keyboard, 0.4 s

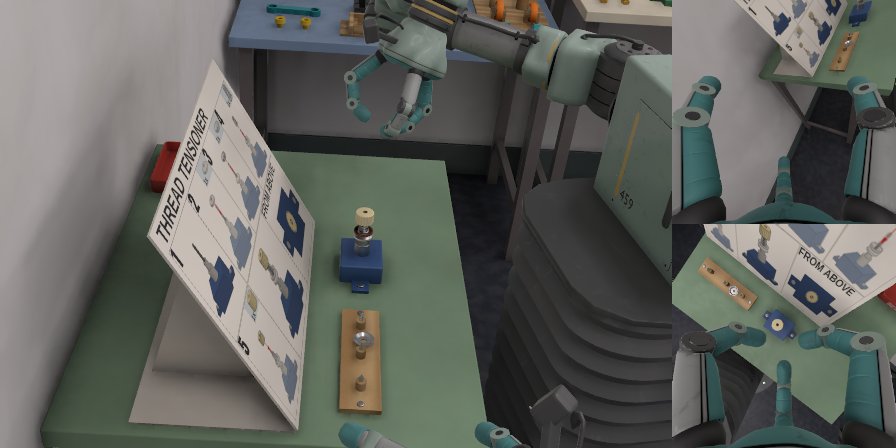R 86 530 999, -36 89 -28, -16 24 96, 39, tips 0 -30 133, 22 13 132, -22 13 132. L 94 535 423, -58 44 68, 75 -4 66, 142, tips 0 82 147, 71 -41 147, -71 -41 147. Base. Camera 742, 3 56 82, 100 -5 0

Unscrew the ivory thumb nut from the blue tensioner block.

R> a5 f18 s16 i3 e11 l8 x2 thumb 0 1 0 index 1 0 0 middle -1 0 0
